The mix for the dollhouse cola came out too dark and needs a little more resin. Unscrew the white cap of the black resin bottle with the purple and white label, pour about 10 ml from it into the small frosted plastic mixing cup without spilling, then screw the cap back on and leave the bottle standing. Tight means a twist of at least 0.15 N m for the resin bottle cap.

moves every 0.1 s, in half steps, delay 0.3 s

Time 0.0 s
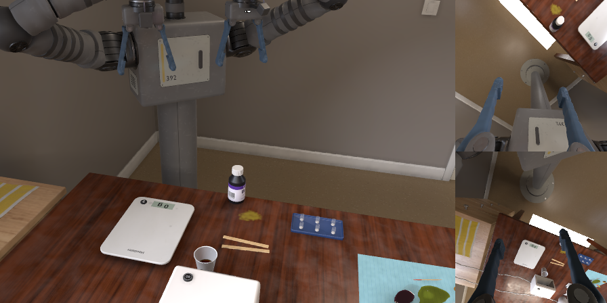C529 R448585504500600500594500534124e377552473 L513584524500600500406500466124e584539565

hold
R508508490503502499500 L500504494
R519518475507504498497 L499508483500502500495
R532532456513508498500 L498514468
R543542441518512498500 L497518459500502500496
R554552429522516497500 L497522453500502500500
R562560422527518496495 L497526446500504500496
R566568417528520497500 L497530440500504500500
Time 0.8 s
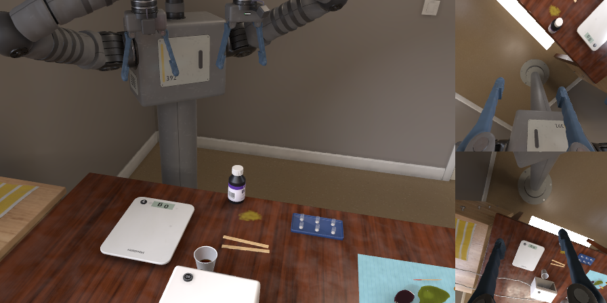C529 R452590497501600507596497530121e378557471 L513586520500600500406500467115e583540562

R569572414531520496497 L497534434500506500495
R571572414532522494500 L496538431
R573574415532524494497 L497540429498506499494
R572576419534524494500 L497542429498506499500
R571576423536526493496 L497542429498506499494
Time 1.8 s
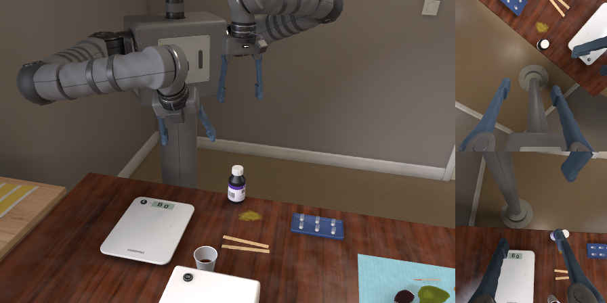C529 R482620463516584552599486492103e396583462 L512602492500600501403500475088e574547546

R554562466536528493497 L498556438498508499493
R549560472538526494500 L498556442500508500500
R545558479538526494497 L498558444500508500494
R541556486538526494500 L498556449497506501500
R536554493538526494497 L498554455497506501496
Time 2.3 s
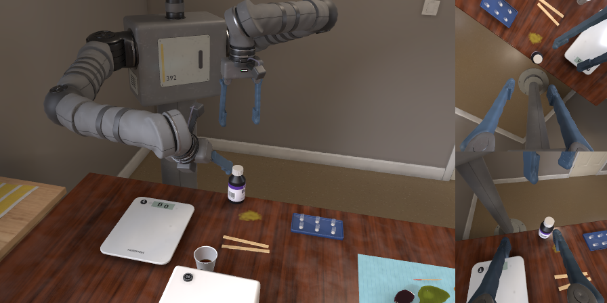C529 R494634454531565569594488469097e408597462 L511614478500600501402500480075e569553537

R532548500535526495500 L500550464498506499500
R526542505531522496500 L500544468498506499497
R520534509527520496500 L500540475
R516528510522516497500 L501534479498504499500
R510518508516512497500 L500524487
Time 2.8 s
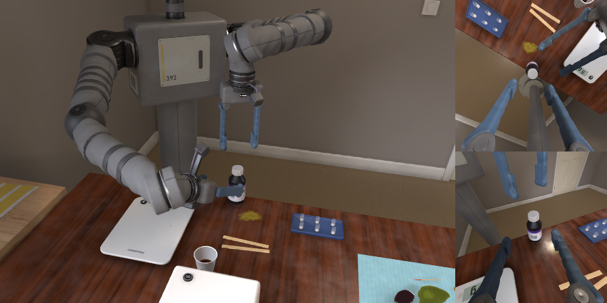C529 R501645453547543577587496450091e415610465 L511625468500600501401500484062e565559532

L500514494500502500500
hold
hold
hold
R513508519500500500496 L499512502500506500496
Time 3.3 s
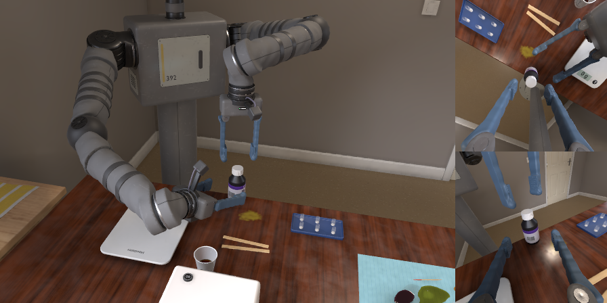C529 R503649455554534577582500443091e414616467 L511630466500600500401500486062e564562530

R525516538500500500486 L499526502500512500489
R536522556 L499540502500514500500
R539524560500500500477 L499542502500514500485e508532496
R538522557 L499540502500512500500e508530496
R534520550500500500496 L500534500500508500497
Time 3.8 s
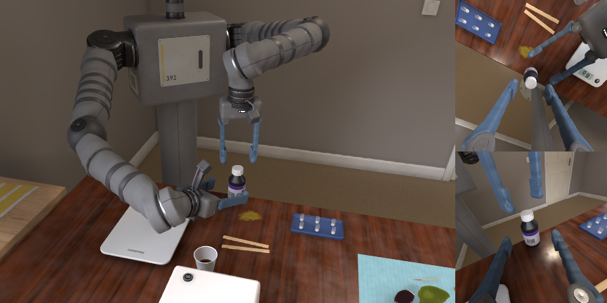C529 R507651460553534577582500443078e413619468 L511634466500600500400500491051e564564530

R525516538 L500526500500506500500
R518512527 L500518500
hold
L500506500
L500502500
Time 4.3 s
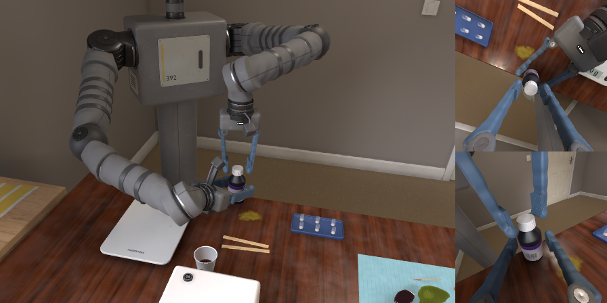C529 R513655470553534577582500443064e413625470 L511640466500600500400500498044e565569529

hold
R500500500500500500466
hold
hold
hold
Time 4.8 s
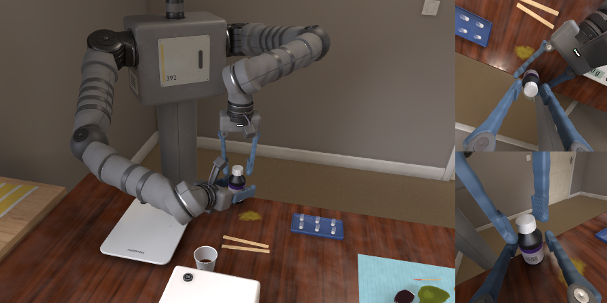C529 R514655470553534577582500443064e413625470 L511641466500600500400500498044e565569529

hold
hold
L500500500500500500474
hold
hold
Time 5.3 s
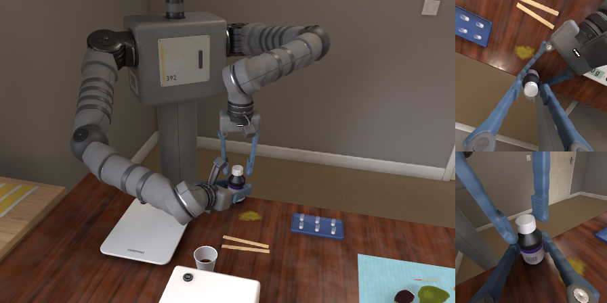C529 R514655471553534577582500443040e413625470 L511641466500600500400500498044e565569529

hold
hold
hold
hold
hold
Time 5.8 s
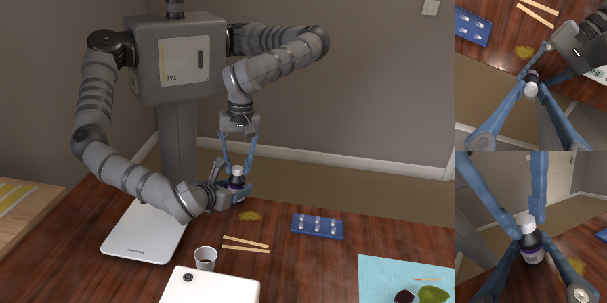C529 R514655470553534577582500443040e413625470 L511641466500600500400500498028e565569529

L500500500500486500500
R500500500500502500500 L500500500500468500500
R503500499500506500500 L500500500500442500500
R503500499500508500500 L500500500500420500500
R503500499500510500500 L500500500500394500500
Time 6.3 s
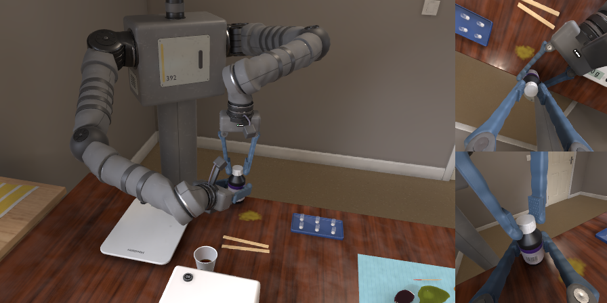C529 R514655471553534578583500444040e413625470 L511641466500600500400500491028e565569529

R503500499500510500500 L500500500500376500500
R501500498500512500500 L500500500500366500500e504526499
R501500498500510500500 L497500501500362500500e505530497
R503500499500510500500 L498500499500362500500e504530499
R503500499500510500500 L500500500500362500500e504528499
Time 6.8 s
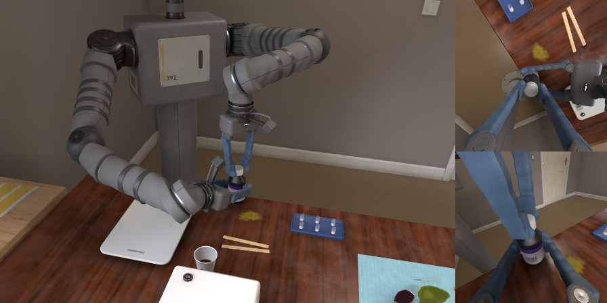C529 R514655470558534574579500438040e409627471 L511641466500600500435501424028e566572529

R503500499500512500500 L499500502500362500500e503528499
R503500499500512500500 L500500500500360500500e503530499
R503500499500510500500 L498500499500360500500e501530498
R503500499500510500500 L498500499500360500500e499532497
R503500499500510500500 L498500499500362500500e499532497
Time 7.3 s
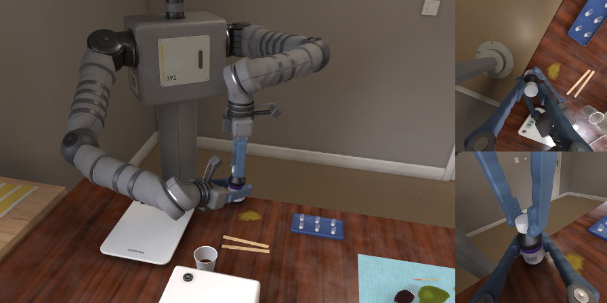C529 R515655470564534569573500432040e404630473 L511641466500600500531500405028e566579528

R502500501500510500500 L498500499500362500500e499534497
R502500501500510500500 L500500500500362500500e497534497
R502500501500510500500 L500500500500362500500e496536499
R503500499500510500500 L500500500500360500500e494536498
R501500498500512500500 L500500500500360500500e494532498
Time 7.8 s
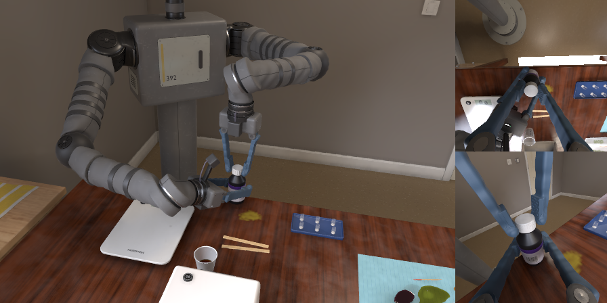C529 R515655470569534564568500427040e400632474 L511641466500600500598500479028e566586528

R501500498500512500500 L498500499500360500500e496520499
R501500498500510500500 L498500499500362500500e498510499
R501500498500510500500 L500498500500362500500e498504499
R501500498500510500500 L500498500500362500500e500502500
R501500498500510500500 L500498500500360500500e500496500
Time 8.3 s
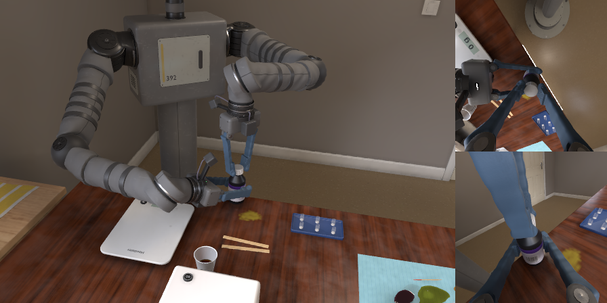C529 R515655469574534558562500422040e396634476 L511640466500600500568500573028e565591527

R501500498501510498500 L500498500500360500500e500498500
R501500498501510498500 L500498500500360500500e498500499
R501500498500512500500 L500496500500362500500e500498500
R501500498500512500500 L500496500500362500500e498506499
R501500498500510500500 L500496500500364500500
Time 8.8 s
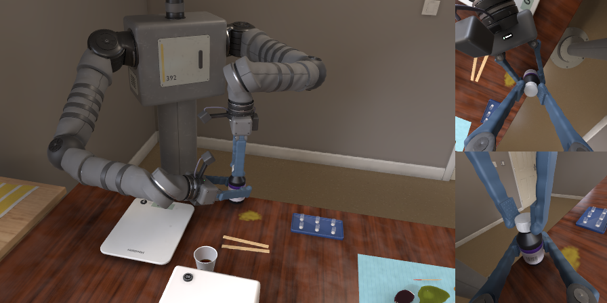C529 R515655469578534553556500417040e393636477 L511640466500600500471500596028e565591527

R501502498500508500500 L500498500500380500500
R501502498500508500500 L500498500500402500500
L500496500500438500500
hold
L500500500500490500500
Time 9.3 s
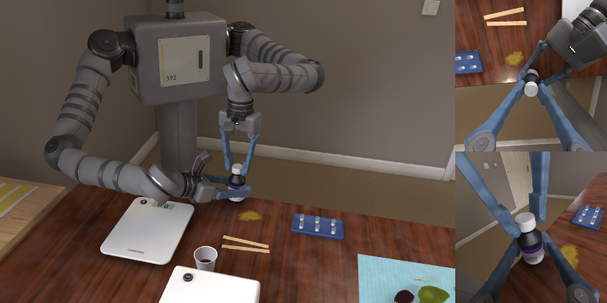C529 R516655469581535547550500413040e390637479 L511640466500600500406500534028e564594527

hold
hold
hold
L502482501
L505462497
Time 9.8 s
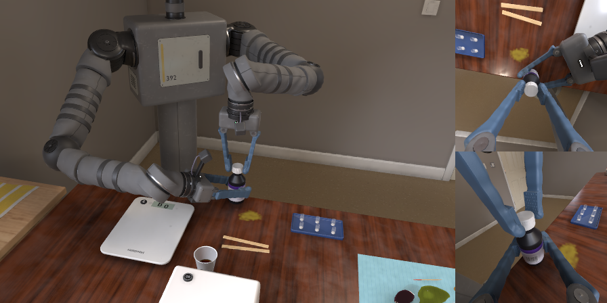C529 R516655469582535546549500413040e389638479 L511640466500600500402500520028e564595527

L522446491
R500498500 L542448481
R496486492500502500500 L570464469
R491472484500506500500 L588486460
R478464465499510502500 L593506458
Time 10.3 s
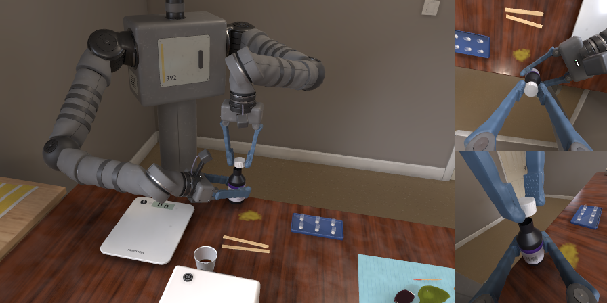C529 R516655469582534546549500413040e389638479 L514632465500600500402500521028e565589527

R469464449500516506500e470480494 L588518460
R462468437497520514500 L570526467
R458476431494522523500 L553528476
R455480428492522531500 L532522488
R453486427490522535500
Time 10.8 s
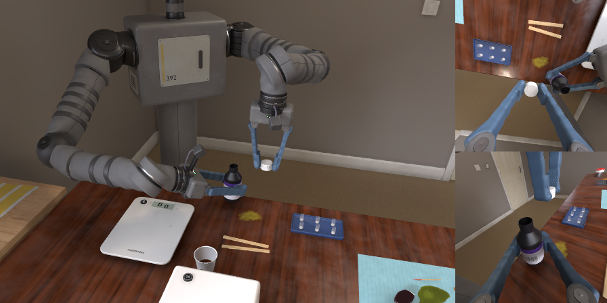C529 R511649461584538539541501409040e384634478 L532633456500600500402500521028e568587529

R454490425490524535500
R455492428488522536500
R455494428486522535500
R455494428486522535500
R455496428484520535500
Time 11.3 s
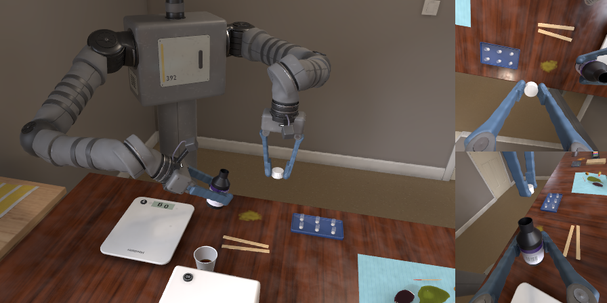C529 R501646445578559522525503403040e379621473 L536635455500600500402500521028e568588529

R456496426483520537500
R456498426481518536500
R455498428481518536500
R455500428481518536500
R456500426480516535500
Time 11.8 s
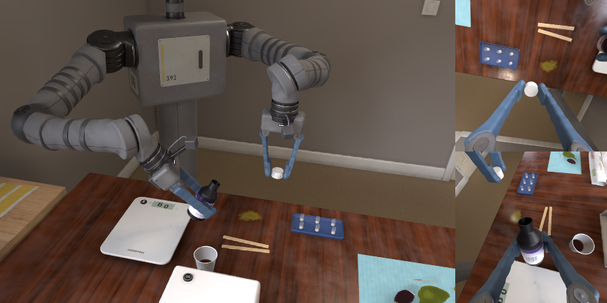C529 R492645430561579503510496401040e380608468 L536635455500600500402500521028e568588529

R457502426480514535500
R457504426480514535500
R458506424479514537500
R460508425479512537500
R467512430480508535500
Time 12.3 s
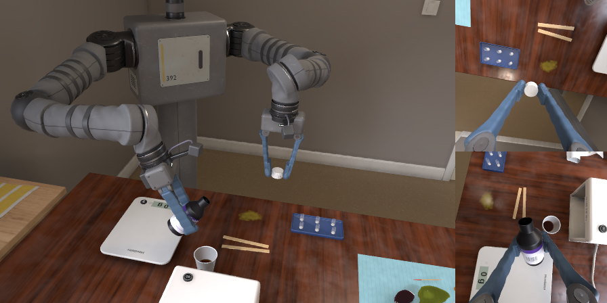C529 R482646414538591485501483401040e385598465 L536635455500600500402500521028e568588529

R473516436482506534500
R484522446486504529500
R496526461492502523500
R503520478495500513500
R504510489
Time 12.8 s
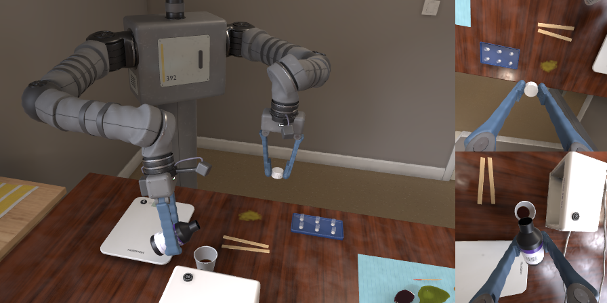C529 R475649399513595471501470405040e396591462 L536635455500600500402500521028e568588529

hold
hold
hold
hold
R499502502497500514500
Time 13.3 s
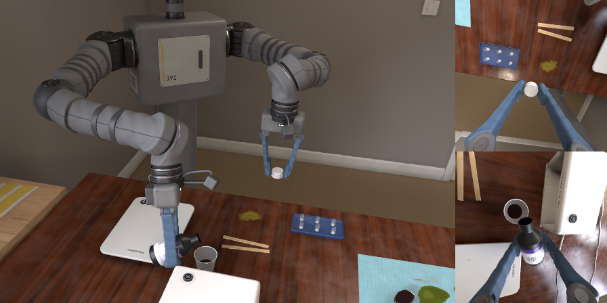C529 R475652396507595469503468405040e401591462 L536635455500600500402500521028e568588529

R497504501495500528500
R497504501494500536500
R498502499494502536500
R498498499495502532500
R500496500495500526500
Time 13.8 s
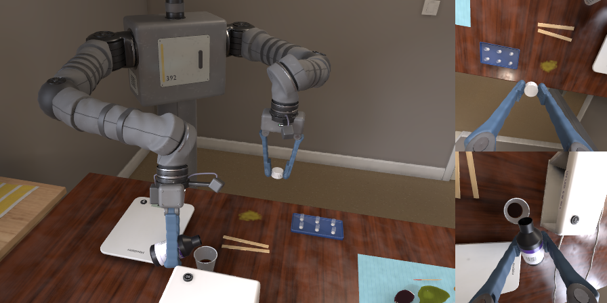C529 R475652396496594467507467406040e407588461 L536635455500600500402500521028e568588529

R500494500496500518500
hold
hold
hold
R500500500
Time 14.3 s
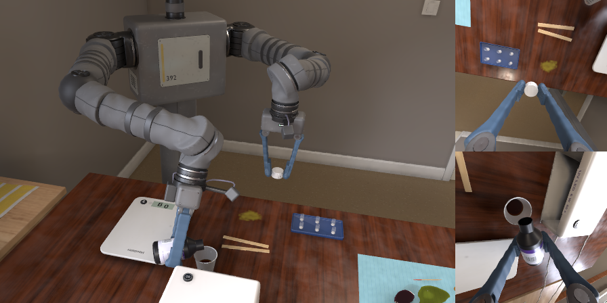C529 R475652396479591464512466407040e417585462 L536635455500600500402500521028e568588529

hold
hold
hold
R500500500501500503500
R500498500501500504500
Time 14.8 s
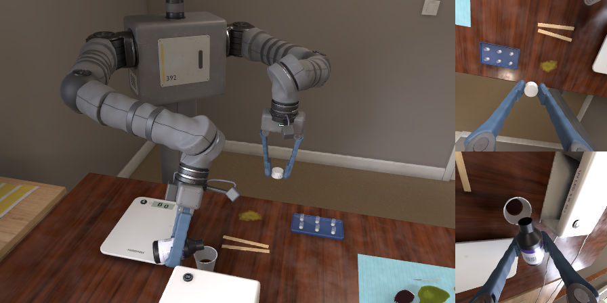C529 R475652396479591464512466407040e417585462 L536635455500600500402500521028e568588529

hold
hold
R500500500
hold
hold
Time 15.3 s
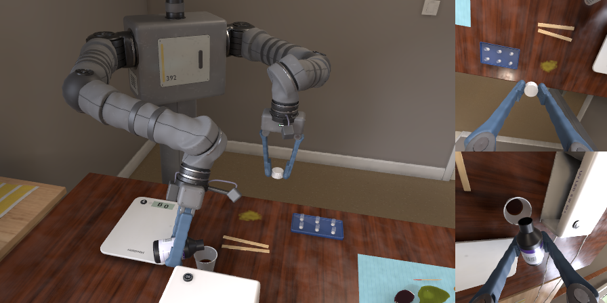C529 R475652396477591464513466407040e418584462 L536635455500600500402500521028e568588529

hold
hold
hold
R500500500499500502500
R500498500499500504500
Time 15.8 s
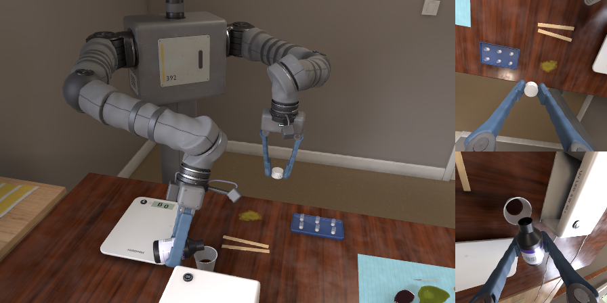C529 R475652396477591464513466407040e418584462 L536635455500600500402500521028e568588529

hold
hold
hold
hold
hold
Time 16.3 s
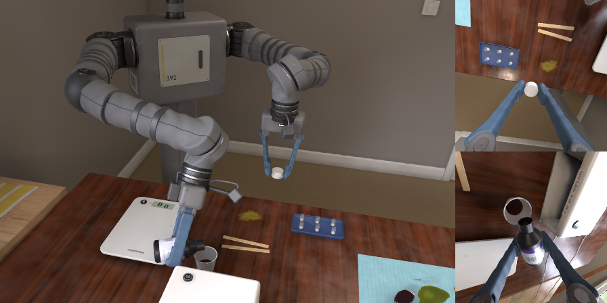C529 R475651396476590463514466407040e419584462 L536635455500600500402500521028e568588529

hold
hold
R500500500499500502500
R500500500499500504500
hold
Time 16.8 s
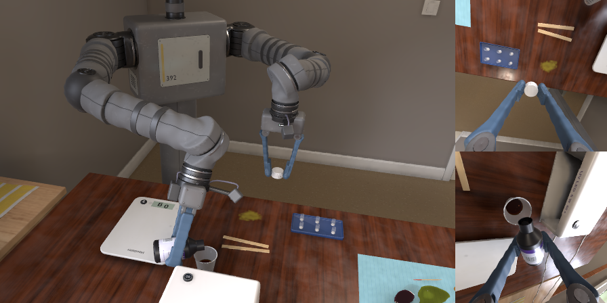C529 R475651396476590464514466407040e419584462 L536635455500600500402500521028e568588529

hold
hold
R500498500501500503500
R500498500501500504500
hold
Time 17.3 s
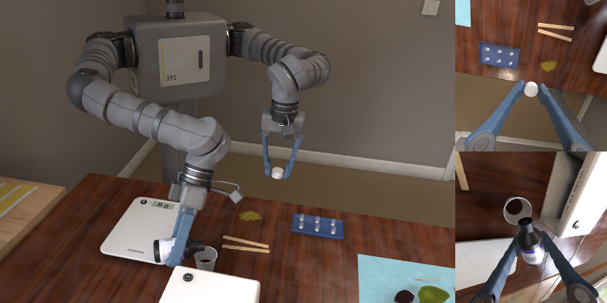C529 R475652396474589463514466407040e420584462 L536635455500600500402500521028e568588529

R500500500
R500500500
hold
hold
R500500500499500502500
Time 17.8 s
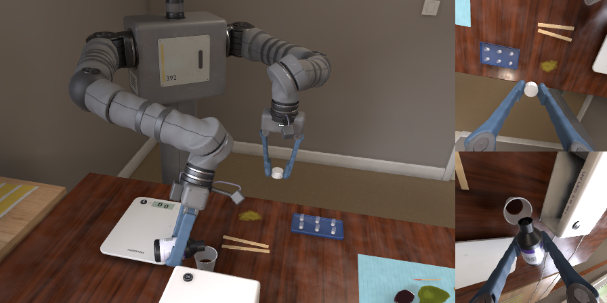C529 R475651396473589463515466407040e422583462 L536635455500600500402500521028e568588529

hold
hold
R500498500499500502500
hold
hold
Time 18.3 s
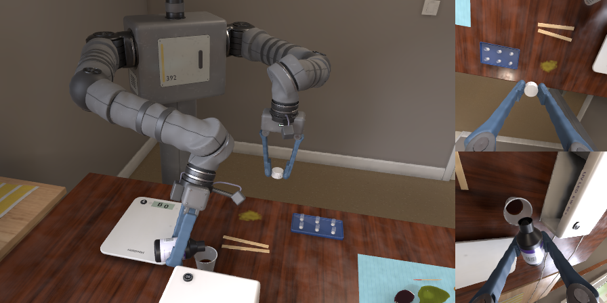C529 R475651396472589463515466407040e422583463 L536635455500600500402500521028e568588529

hold
hold
R499498502499500502500
hold
hold
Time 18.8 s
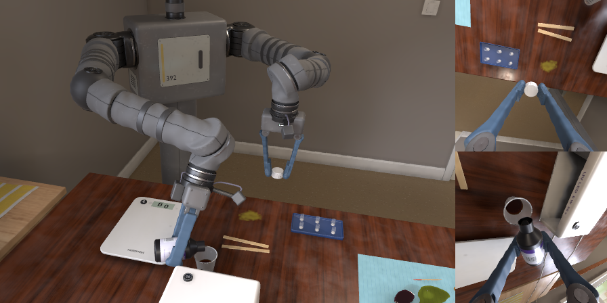C529 R475651396471588463515466407040e423583463 L536635455500600500402500521028e568588529

R500500500
hold
hold
R500500500499500502500
R500498500499500504500
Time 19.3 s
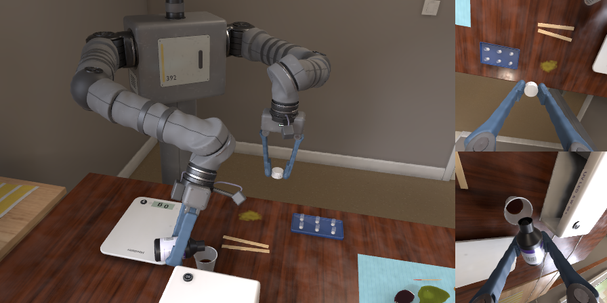C529 R475651396470588463516466407040e423583463 L536635455500600500402500521028e568588529

hold
hold
hold
hold
R500498500501500503500e508490503
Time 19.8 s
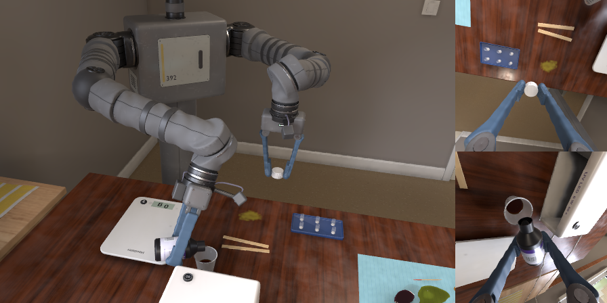C529 R475651396469587462516466408040e424583463 L536635455500600500402500521028e568588529

hold
hold
hold
hold
R500500500499500502500
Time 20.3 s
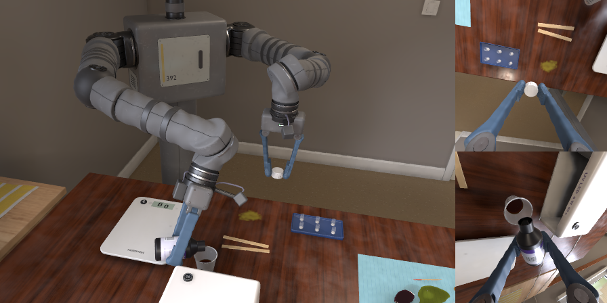C529 R475651396468587462517466407040e425582463 L536635455500600500402500521028e568588529

hold
hold
R500500500499500502500
hold
hold
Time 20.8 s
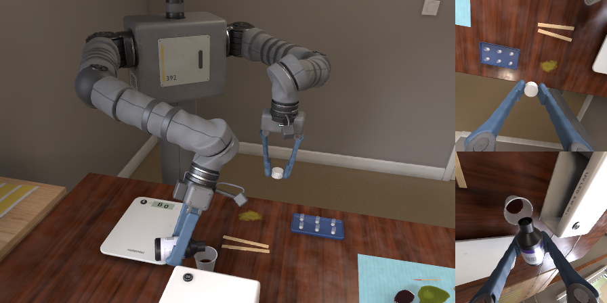C529 R475651396467587462517466407040e425582463 L536635455500600500402500521028e568588529

hold
hold
hold
hold
R500498500
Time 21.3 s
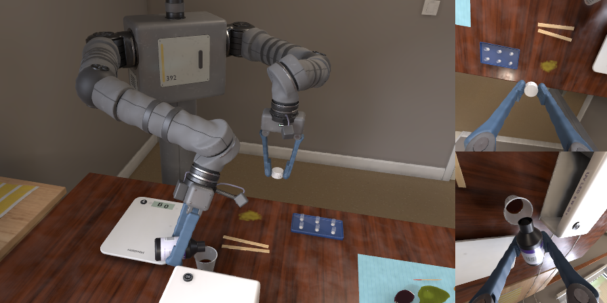C529 R475651396467586462517466408040e426582463 L536635455500600500402500521028e568588529

R500498500499500502500
hold
hold
hold
hold
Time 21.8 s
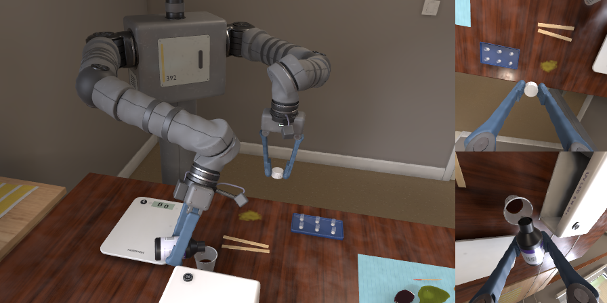C529 R475651396466586462517466408040e426582463 L536635455500600500402500521028e568588529

hold
hold
R500498500499500502500
R500498500501500504500
hold
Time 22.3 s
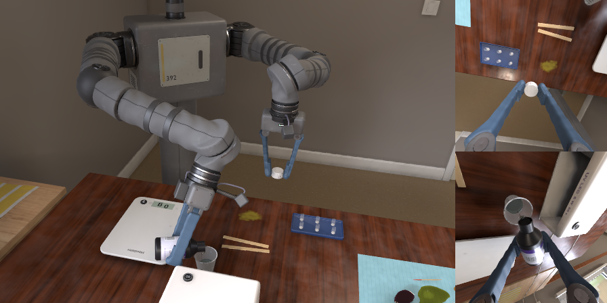C529 R475651396466586462517466408040e426582463 L536635455500600500402500521028e568588529

hold
hold
hold
hold
hold
